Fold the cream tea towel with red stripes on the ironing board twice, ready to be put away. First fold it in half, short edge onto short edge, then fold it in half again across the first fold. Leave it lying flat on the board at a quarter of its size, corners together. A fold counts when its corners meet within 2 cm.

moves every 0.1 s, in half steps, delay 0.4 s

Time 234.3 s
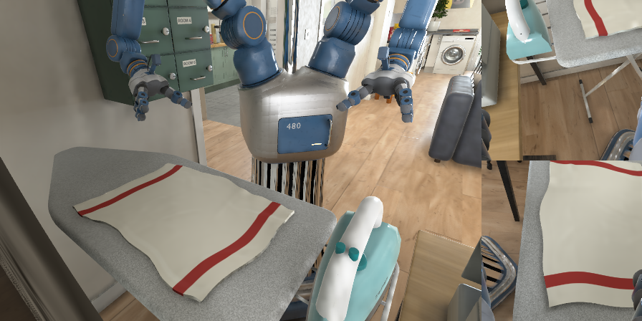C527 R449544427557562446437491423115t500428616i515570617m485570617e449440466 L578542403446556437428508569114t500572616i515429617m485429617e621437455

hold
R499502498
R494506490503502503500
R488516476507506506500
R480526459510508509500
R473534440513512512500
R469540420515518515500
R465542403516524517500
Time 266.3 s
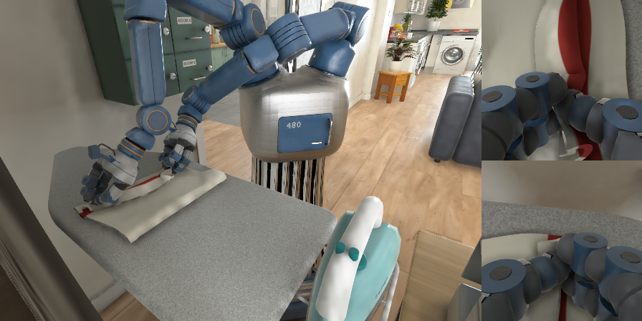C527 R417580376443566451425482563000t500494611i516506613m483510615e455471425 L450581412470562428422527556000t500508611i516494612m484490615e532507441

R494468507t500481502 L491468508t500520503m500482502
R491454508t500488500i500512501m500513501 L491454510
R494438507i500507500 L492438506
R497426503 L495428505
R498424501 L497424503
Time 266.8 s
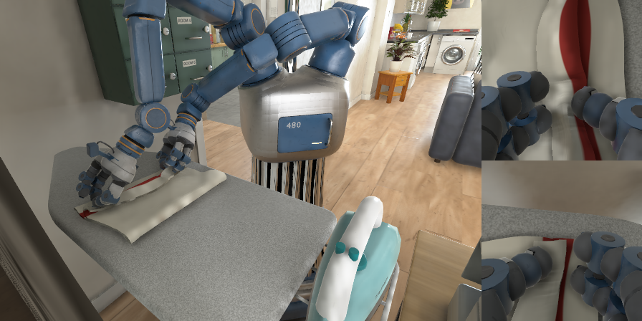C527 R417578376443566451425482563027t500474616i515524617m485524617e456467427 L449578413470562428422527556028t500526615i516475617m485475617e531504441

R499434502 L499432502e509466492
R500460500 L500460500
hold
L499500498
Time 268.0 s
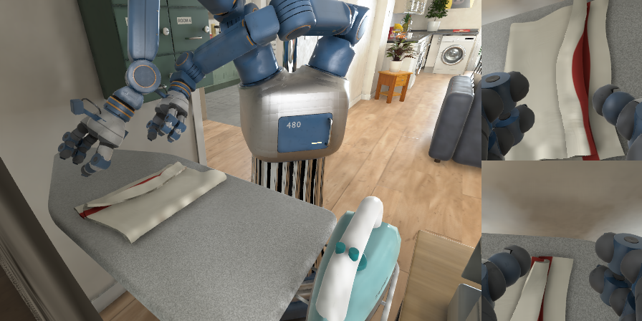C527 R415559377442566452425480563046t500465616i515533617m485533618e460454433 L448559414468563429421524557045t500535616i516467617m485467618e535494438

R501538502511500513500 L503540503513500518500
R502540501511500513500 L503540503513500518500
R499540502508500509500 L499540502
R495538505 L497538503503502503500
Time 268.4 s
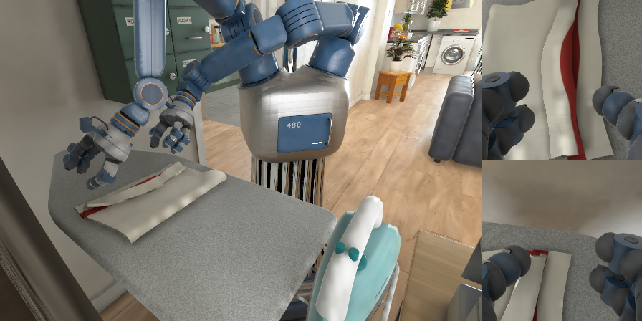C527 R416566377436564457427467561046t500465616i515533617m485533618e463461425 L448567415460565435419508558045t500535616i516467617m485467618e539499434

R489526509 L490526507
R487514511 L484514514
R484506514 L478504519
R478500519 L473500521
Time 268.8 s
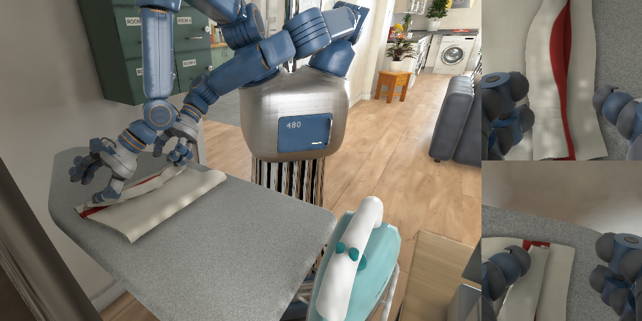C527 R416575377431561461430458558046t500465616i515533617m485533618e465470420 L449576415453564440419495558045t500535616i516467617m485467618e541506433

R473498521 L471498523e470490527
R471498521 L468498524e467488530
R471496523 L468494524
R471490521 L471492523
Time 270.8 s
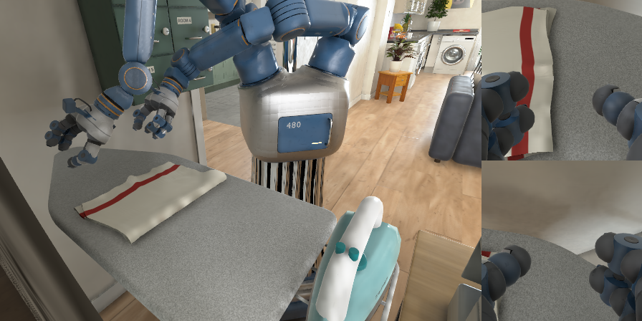C527 R404556386431561461430458558046t500465616i515533617m485534618e462453432 L436557425452565440419495559045t500535616i516467617m485467618e533494440

R515554500 L552556498
R508550500 L532552499502500501500
R504546501 L511548499
R500534500 L500536500
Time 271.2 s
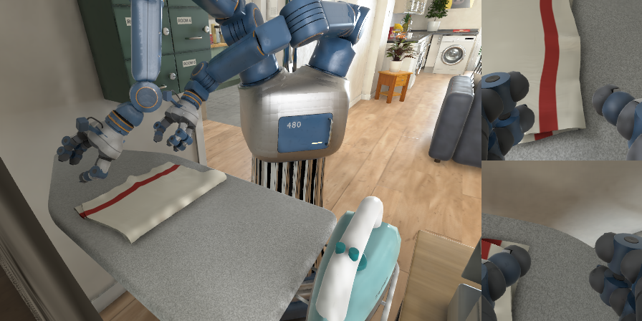C527 R408568386430560462431456558046t500465616i515533617m485534618e461463425 L452569424451564441420493559045t500535616i516467617m485467618e543499432

R500518500 L498518501
R499506498 L500506500
R498502493 L502502501
R494500490
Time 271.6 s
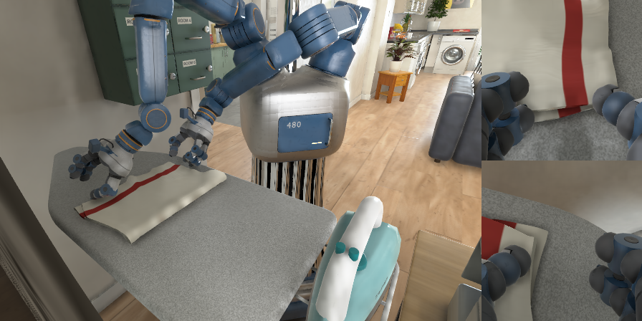C527 R410579386430560462431456558046t500465616i515533617m485534618e460472422 L457580423451564442420492559045t500535616i516467617m485467618e545505431

R493498490
R494498490
R496500493 Lm498499500
R497500495t500499501
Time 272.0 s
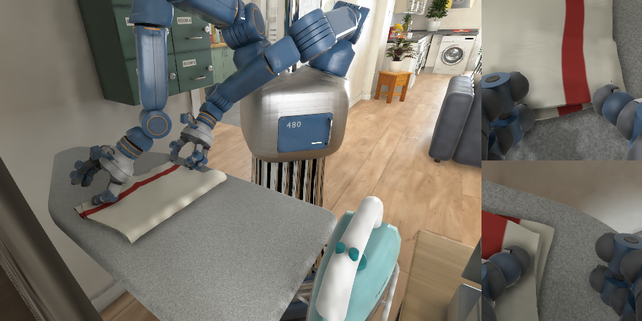C527 R409580384430560462431456558045t500465616i515533617m485534618e460473421 L457582424451564442420492559045t500535616i516467617m486467617e544505431

hold
hold
Lm498499500
hold
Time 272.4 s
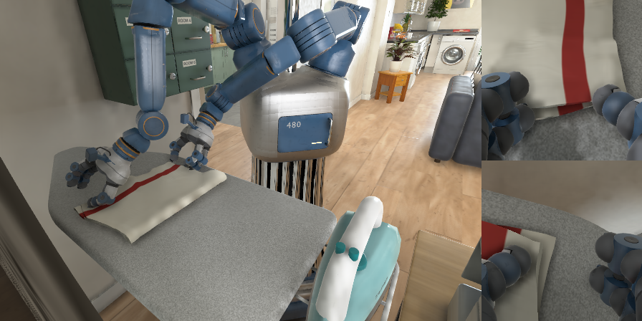C527 R408580383430560462431456558045t500465616i515533617m485534618e461473421 L457582424451564442420492559045t500535616i516467617m486467617e544505431

R500502500 Lm497499500
R498504499 L500500500
R495502496
R493502494
R490502493t500499499
R490500493 Lm497498501
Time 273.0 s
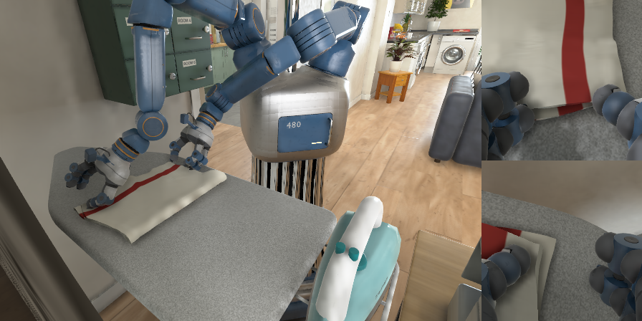C527 R408580382430560462431456558046t500465616i515533617m485534618e460474421 L457582423451564442420492559045t500535616i516467617m485467617e544505431

R493500496
hold
hold
R499492502
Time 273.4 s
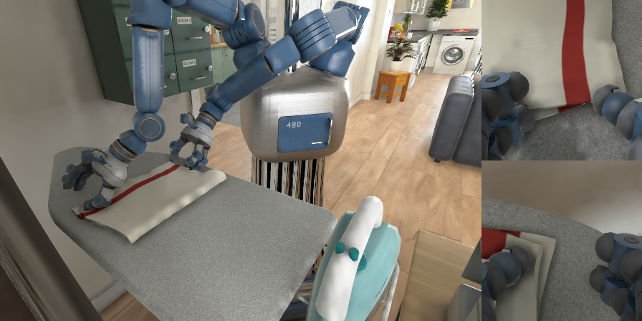C527 R406580381430560462431456558046t500465616i515533617m485534618e460474421 L457582423451564442420492559045t500535616i516467617m485467617e544505431

R504484507t500500501
R522482517
R541484524
R547496526 Lm497498500
R538508525
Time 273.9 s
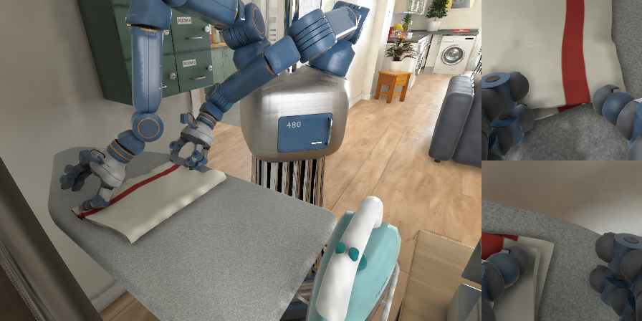C527 R406579381430560462431456558046t500464615i515533617m485534618e460473421 L457582423451564442420492559045t500535616i516467617m485467617e544505431

R522516517
R505516504
R488510492
R477502487
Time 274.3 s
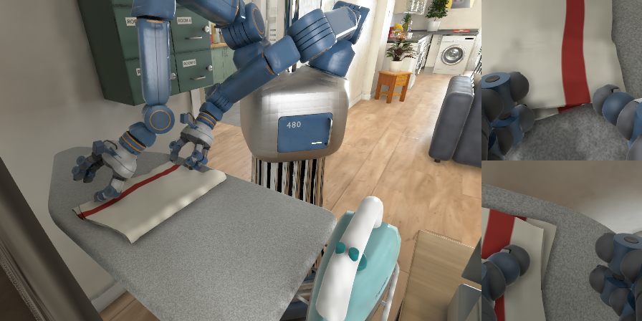C527 R414577386430560462431456558046t500464616i515533617m485534618e462470421 L457582423451564441420492559045t500535616i516467617m485467617e544505431

R468500482
R464500481
R466500480
R470498481t500501499
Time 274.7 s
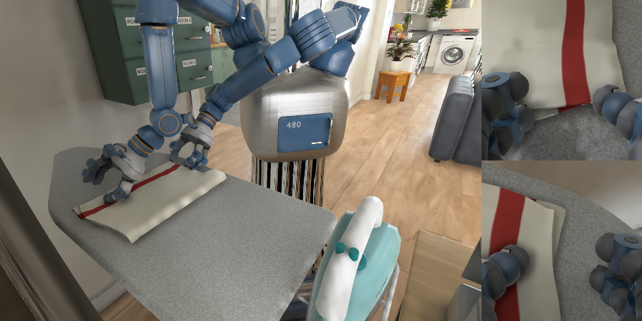C527 R414580386430560462431456558046t500465616i515533617m485534618e462472421 L457582423451564442420492559045t500535616i516467617m485467617e544505431

R482500489
hold
hold
hold
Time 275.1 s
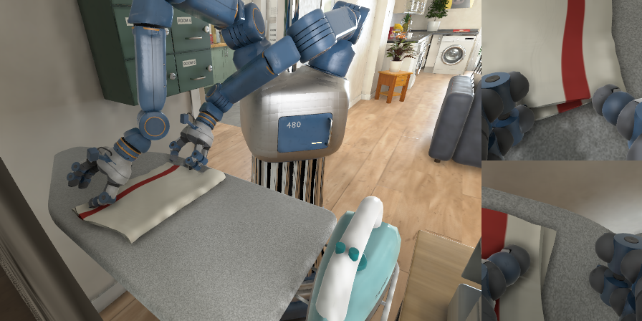C527 R407580382430560462431456558046t500465616i515533617m485534618e460474421 L457582423451564442420492559045t500535616i516467617m485467617e544505431

Lm496497501
R499498502t500499501
R499486502 L500494500
R500470500 L500484500
R501446498 L501460502
R500426500 L503436505m501500500
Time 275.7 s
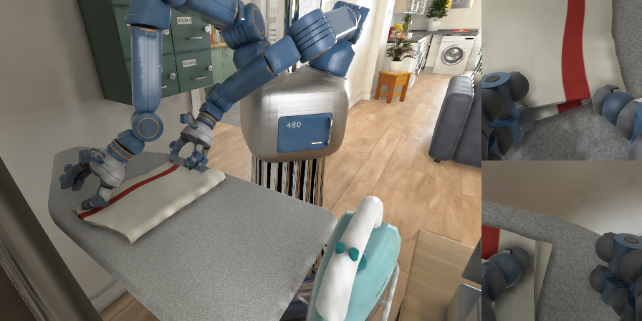C527 R406580381430560462431456558045t500466615i515533617m485534618e460474421 L457582423451564442420492559045t500535616i516467617m485467617e544505431

R500414500e510460515 L505420505m503502500e515452492
R499416502e526432526 L506418508m503502499
R502428501e523444523 L504426507
R500448500e515460521 L504442507
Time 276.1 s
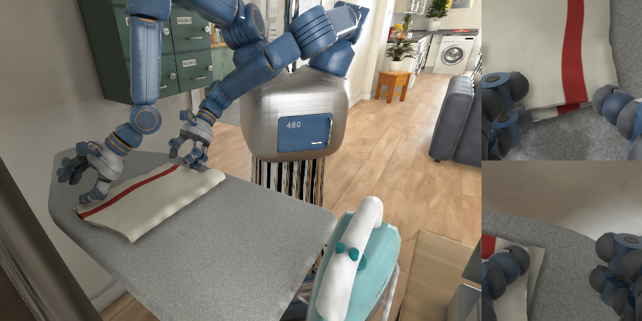C527 R406572381430560462431456558046t500465616i515533617m485534618e462465424 L457576424451564442420492559046t500535616i516467617m481464618e546499430

R498472501e507480510 L503468505
Re503494503 L499490502
hold
hold
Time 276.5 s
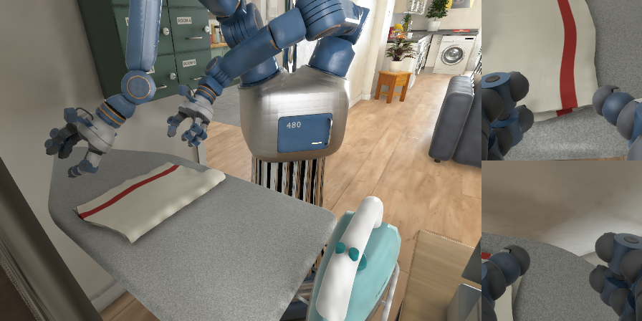C527 R406555381430560462431456558046t500465616i515533617m485534618e466453429 L458559425451564442420492559045t500535616i516467617m484466617e549489429

hold
L498498501499500502500
L492494500498502506500
L484488499499506510500
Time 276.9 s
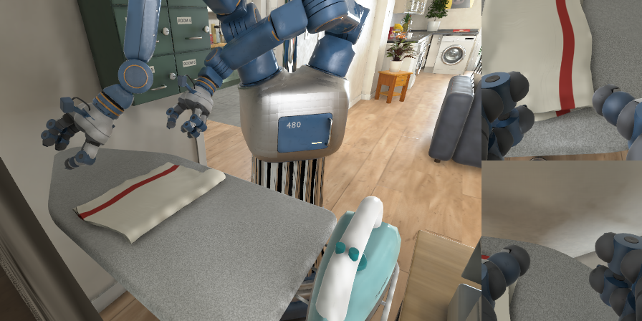C527 R405553381430560462431456558046t500465616i515533617m485534618e466452430 L459557425451565442420492559045t500535616i516467617m485467617e549489429

L475482499498512514500
L469474499499516518500
L464468502497520524500
L461460506496524528500
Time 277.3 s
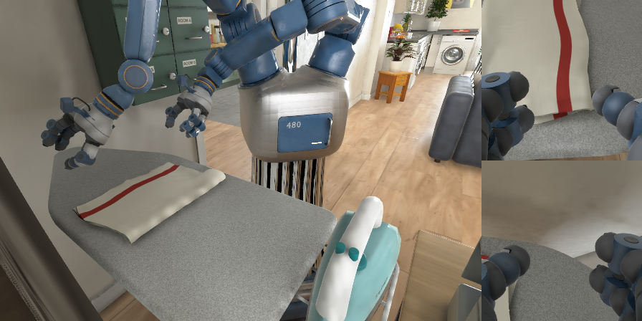C527 R405553381430560462431456558046t500465616i515533617m485534618e466452430 L457556425447562442421489561045t500535616i516467617m485467617e549489428

L461454512496530528500e522506488
L464450517494534529500e524502488
L468448524492538529500e527508487
L475450530490542526500e533510485
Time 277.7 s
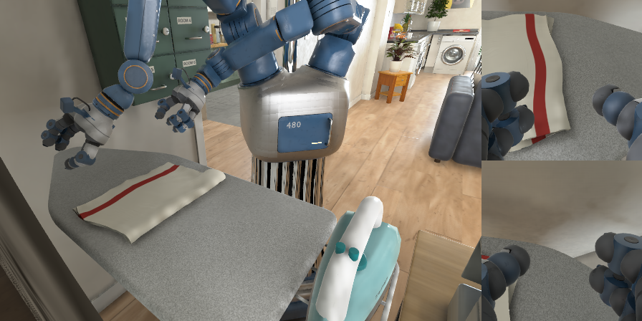C527 R405553381430560462431456558046t500465616i515533617m485534618e466452430 L449549426430550450434478572045t500535616i516467617m485467617e553490426

L486450535487546523500e533512485
L497460541484548518500e535512485
L508470544480550513500e537510486
L521486543477550508500e539512486
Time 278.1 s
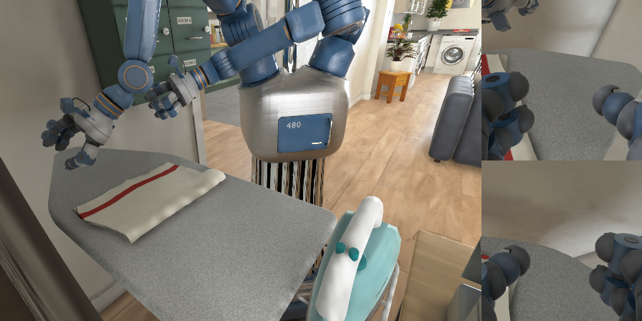C527 R405553381430560462431456558046t500465616i515533617m485534618e466452430 L442538430410531470462472588045t500535616i516467617m485467617e559491424

L530500540474548503500e537516488
L541518532470544496500e539516488
L548532520466540488500e541516489
L554544507463536483500e541516489
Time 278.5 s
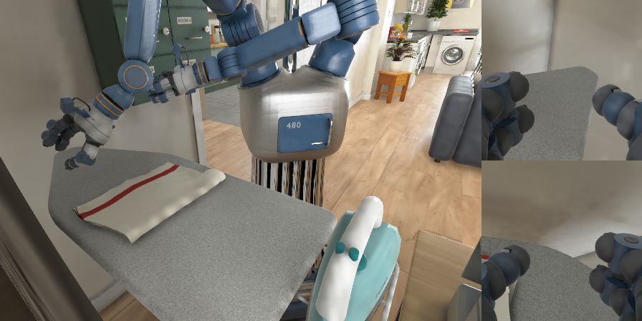C527 R405553381430560462431456558046t500465616i515533617m485534618e466452430 L443531439402520502499484599045t500535616i516467617m485467617e566493421

L558556494462532479500e540516491
L560562480462526475500e540514493
L560564463460518474500e537514494
L559566452460512472500e533514495
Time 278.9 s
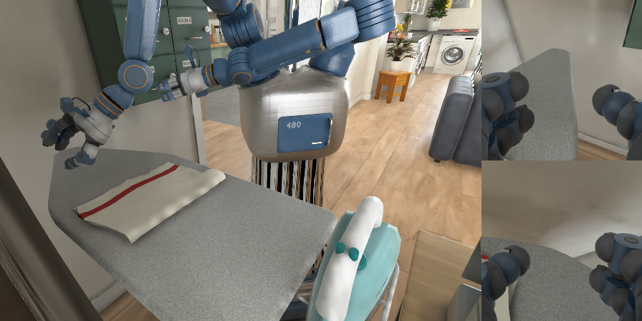C527 R405553381430560462431456558046t500465616i515533617m485534618e466452430 L453538444408531525528507596045t500535616i516467617m485467617e575496419

L558558442460506472500e528506496
L555552437462502473500e526504497
Re499502502 L552544436465500476500e525506499
Re498500501 L548536435469496479500e523506498
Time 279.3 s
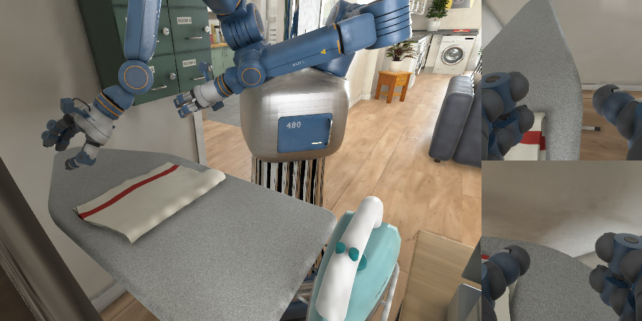C527 R405553381430560462431456558046t500465616i515533617m485534618e466452430 L466552437421556525545525585045t500535616i516467617m485466617e583499418

L542528439474494482500e521504500
L535520450477494485500e515502500
Re499502502 L528514460480496488500e513502499
L521508471486496492500e508500500
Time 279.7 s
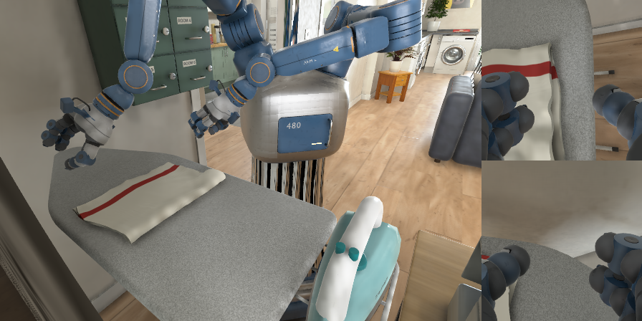C527 R406553381430560462431456558046t500465616i515533617m485534618e466452430 L478562423433574508551538577045t500535616i516467617m485466617e589501417

L511504482493496494500e502500501
L504502493497498497500
hold
hold
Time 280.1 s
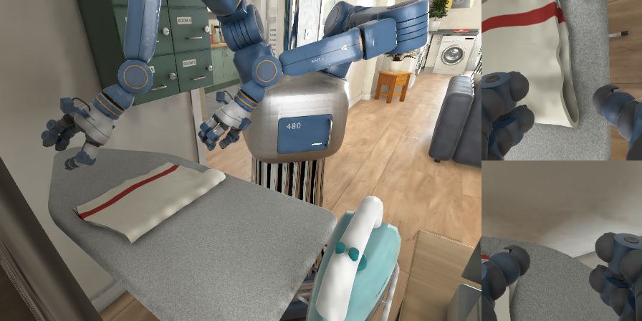C527 R405553381430560462431456558046t500465616i515533617m485534618e466452430 L485565414440580495552544573045t500535616i516467617m485466617e592501417

hold
hold
hold
R512502516504486501500t500496500i500504500m500504500e492496523 Lt500505500i500495500m500496500
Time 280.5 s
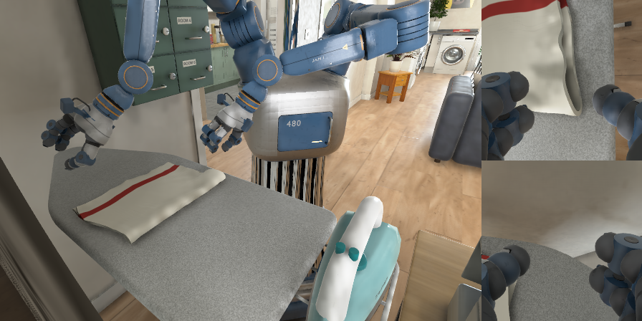C527 R405553381430560462431456558046t500465616i515533617m485534618e465452430 L485566413441581493552544573045t500535616i516467617m485466617e592501417

R526506532506470502500t500491500i500510500m500510500e478488540 Lt500510500i500489500m500490500
R532508540504464501500t500486500i500515500m500515500 Lt500515500i500485500m500485500
R531504538502464501500t500482500i500518500m500518500 Lt500518500i500482500m500482500
R531510536504464499500t500481500i500519500m500519500 Lt500519500i500481500m500481500
R531510536506464500500t500482499i500520499m500520499 Lt500518500i500483500m500480500
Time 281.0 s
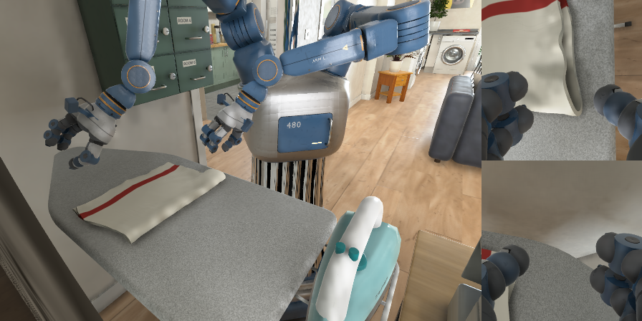C527 R408554385434561457426454549053t500461616i515537617m485537618e463451434 L485566413441581494552544573052t500538616i516463617m485463617e592502417

R531508536504464501500t500482499i500518500m500518499 Lt500518499i500481500m500482500
R533508538504462501500t500489500 Lt500511500
R531508538504462501500t500494500m500507499 Lm500493499
R531508536504464499500t500497499i500502500 Lt500503499
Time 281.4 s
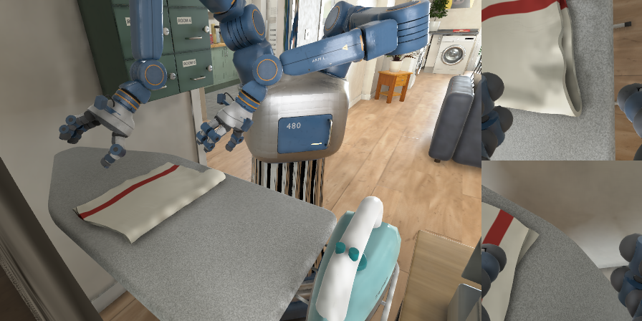C527 R415556393447562442416452526094t500441617i515557618m485557618e457448442 L485566413441581493552544573093t500559617i516443618m485442618e592502417

R533508536504464499500i500501500
R531508536504464501500
R531508536504464501500
R531508536504464501500
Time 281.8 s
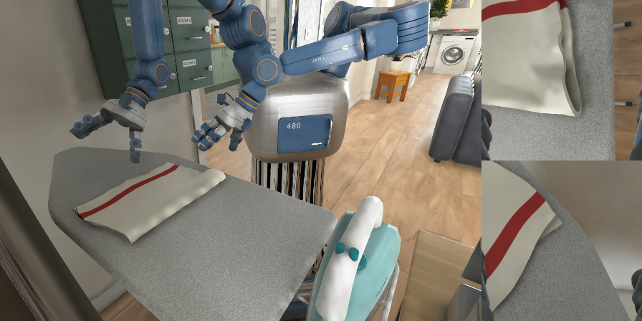C527 R422558401464564432413451500115t500429616i515570618m485570617e452447448 L485566413441581493552544573114t500571616i516429618m485430617e592502417

R531508536506462500500
R531508536506462500500
R531508538504464501500
R531508538504464501500
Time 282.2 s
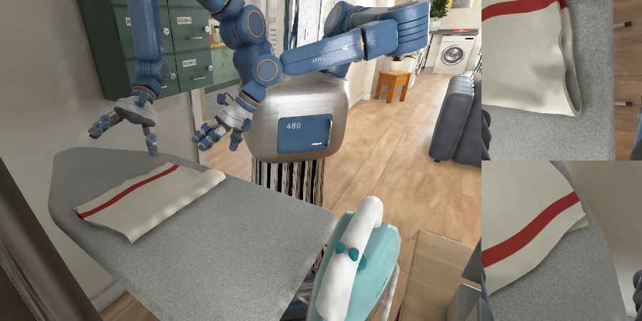C527 R428559409483566427416451476115t500428616i515571618m485570617e448447453 L485566413441581493552544573114t500572616i516429618m485430617e592502417

R531508536504464499500
R531508536504464499500
R533508538504464501500
R531508536506464502500
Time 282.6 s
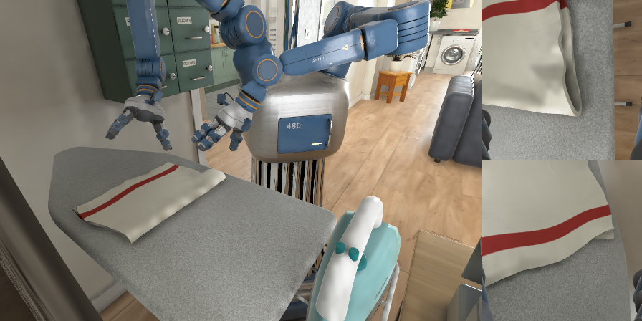C527 R435561417503569427427452452115t500428616i515571618m485570617e446447457 L485566413441581493552544573114t500572616i516429618m485430617e592502417

R532508534506464500500
R531508536504464499500
R531510536504464501500
R530508533504466501500
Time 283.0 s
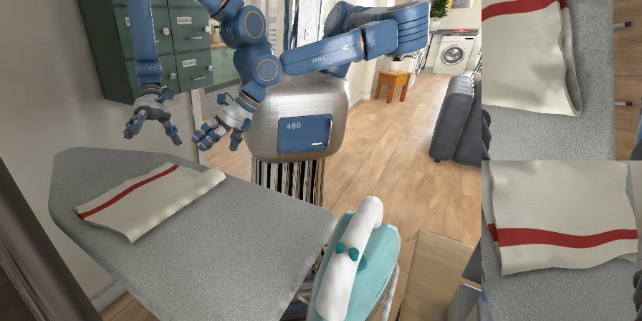C527 R442563425521571433443453432115t500428616i515571618m485570617e445448458 L485566413441581493552544573114t500572616i516429618m485430617e592502417

R517504521504478499500
hold
hold
hold
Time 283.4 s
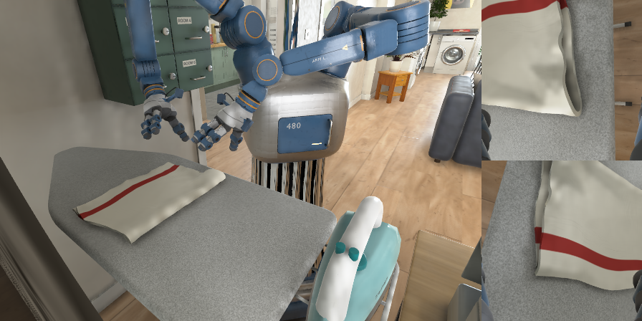C527 R449565433537573443463455418115t500428616i515571618m485570617e444449458 L485566413441581493552544573114t500572616i516429618m485430617e592502417

hold
R502500499
hold
hold
hold
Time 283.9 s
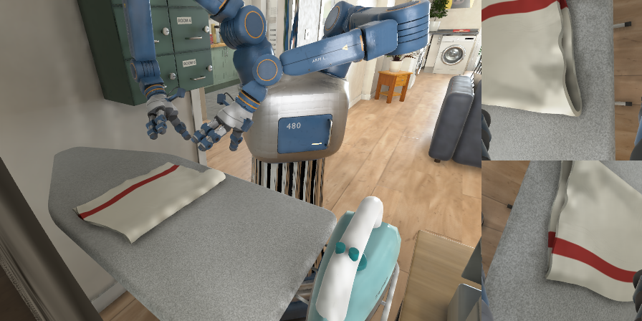C527 R449565434540574445466457417115t500428616i515571618m485570617e444450457 L485566413441581493552544573114t500572616i516429618m485430617e592502417

R499528502 L500528500
R499558504 L501558498
R499572504 L499572498
R496572505 L499572496
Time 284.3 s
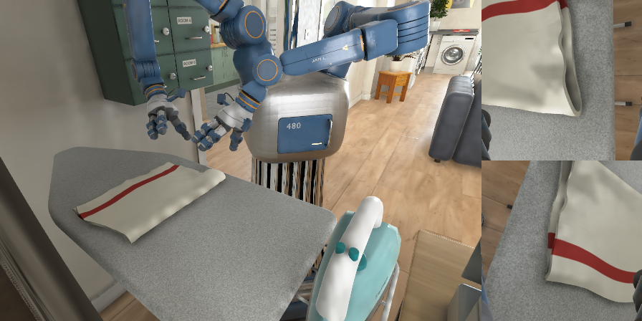C527 R449565433540574445466457417115t500428616i515571618m485570617e444450457 L485566413441581493552544573114t500572616i516429618m485430617e592502417

R498570506 L501572498e494548507
R500566506499500502500 L501566498e491550508
R499550504 L501550498
R499530502 L500530500
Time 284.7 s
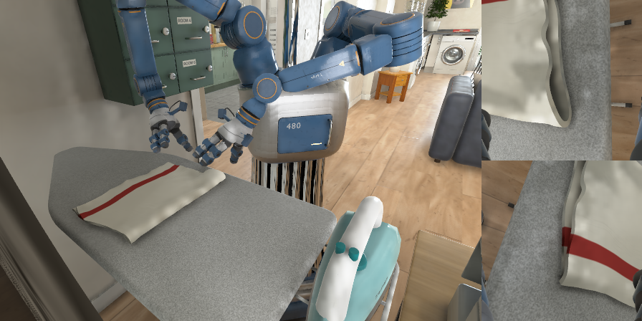C527 R449579434540574445466457417115t500428616i515571618m485570617e437463453 L485580412441581493552544573114t500572616i516429618m485430617e590510418

R500516500 L501516502
R500510500 L502510501
R500506500 L500508500m500502501
Rm499498502
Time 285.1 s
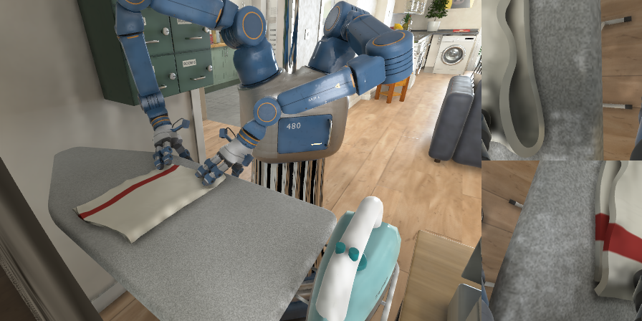C527 R449590435540574445466456417115t500428616i515571618m485570617e433474451 L485591412441581493552544573114t500572616i516429618m485429617e589518419

Rm498497502 Lm499504502
Lm498505502
Rt500501500i500498500m498494502 Lt500499500i500502499m498506502
R502500499t500507501i500493500m498490502 L499502502t500493501i500507500m498511502
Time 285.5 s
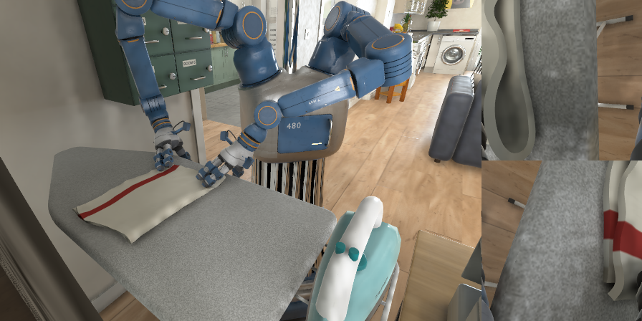C527 R449591435539574445466455417115t500428616i515571618m487573616e432476451 L485592412441580493552545573114t500572616i516429618m486427616e589519419

R504500501t500512500i500489499m498485501 L501500502t500488500i500511499m499515501
R508498509501500498500t500512500i500490499m498497502 L504500507502502501500t500488500i500511499m499504502
R512498516498500499500t500510499i500490499m499499502 L509500513t500490499i500510499
R515500519496500499500t500505500i500500499m499495502 L513502518499502502500t500495500i499500500m499506503
R517500519494500498500t500504501i500496501m499485503 L513502518497502503500t500496501i500504501m499516503
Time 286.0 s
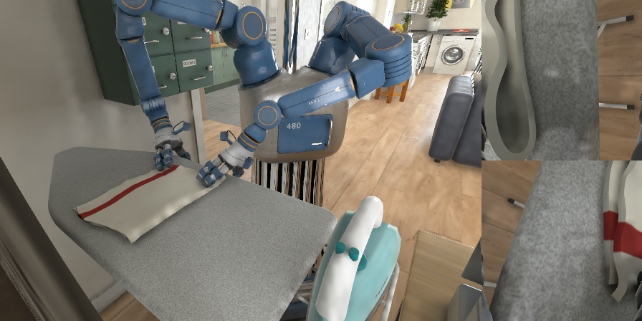C527 R449591435539573444466455417114t500432617i515566618m486572616e432475451 L485592412441580493552545573114t500568616i516434618m486428615e589519419

R517502519492498500500t500502500i500496500m500494501 L514502516494502507500t500498500i500505500m499508502
R517502521489498501500t500503499i500495500m500498501 L516502517493504509500t500497499i500505500m499502501
R519504522489498501500i500496500m500500501 L515504519493506509500i500504500
R517502521487498501500t500504500i500496500m500492502 L513504518493506510500t500495500i500504500m499509502
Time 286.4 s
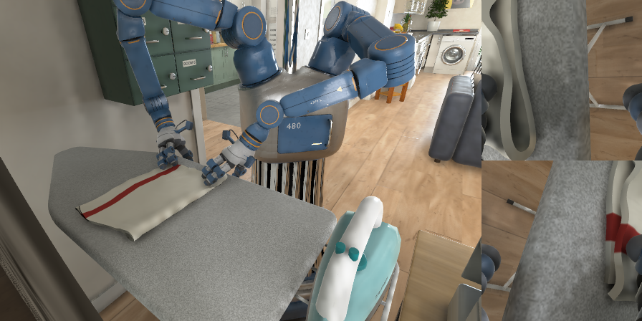C527 R451591438539572442466453418098t500443616i515557617m485571616e431477453 L487592414439579493552547572098t500557616i515443617m486429616e592520420

R515504521485498502500t500501500i500499500m500497501 L514504516490506512500t500499500i500501500m500504501
R515504519483498501500m500493500 L514504516490506512500m500508501
R515504519483498501500m500489500 L512504516490506514500m500512501
R513504518480496503500m500488500 L512504516490508514500m500513501
